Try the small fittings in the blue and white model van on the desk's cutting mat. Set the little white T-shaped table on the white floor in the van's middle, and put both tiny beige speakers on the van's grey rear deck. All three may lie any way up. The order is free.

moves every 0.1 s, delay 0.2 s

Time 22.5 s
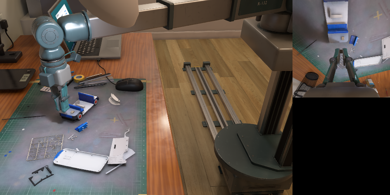C533 R436621424500600499592499460008e458564436

R500515506
R500508502
R500504501500500501508
R500502500
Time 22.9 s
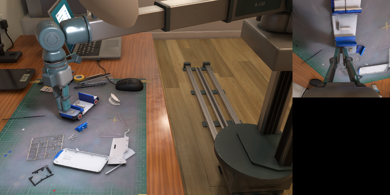C533 R435627431500600500591500459008e457569442

hold
hold
hold
hold
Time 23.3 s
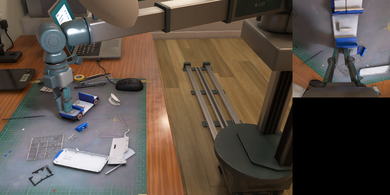C533 R435628431500600500591500459016e458570442

R500494500
R500486500
R503472501
R508460503500500500540
R517454508500500499540
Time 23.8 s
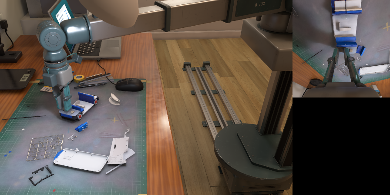C533 R435625431500600500591500459016e458569442

R524456511500500500540
R523465511500500500540
R519476509500500500540
R511487505500500499540
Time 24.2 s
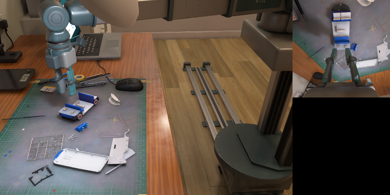C533 R440611434500600500591500459030e462557444

R505494503500500499540
R502498501500500500532
hold
hold
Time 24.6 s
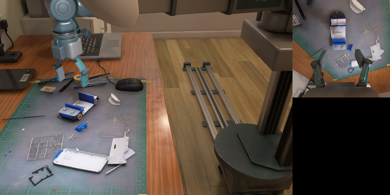C533 R444607436500600500591500459084e466552446

hold
hold
hold
hold
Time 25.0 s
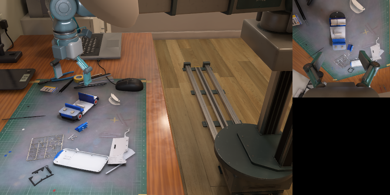C533 R444607436500600500591500459096e467552447

hold
hold
hold
hold
